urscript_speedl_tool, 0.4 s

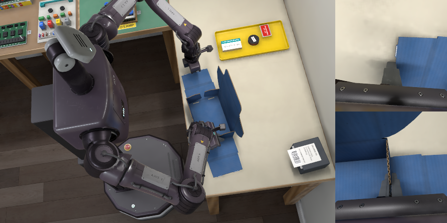R 29 1540 507, 47 87 12, 25 0 -97, 2. L -82 1546 867, -1 100 2, 25 2 -97, 0. Base. Camera 1561, -13 91 39, 99 14 0

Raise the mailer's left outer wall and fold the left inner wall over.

speedl(in_tool([0.000, 0.001, 0.000, 0.00, 0.00, 0.00]), a=5) # right
rq_move(255) # right
speedl(in_tool([0.001, 0.007, -0.052, -0.17, 0.00, -0.01]), a=5) # left
rq_move(255) # left
set_base([0.000, 0.000, 0.000])
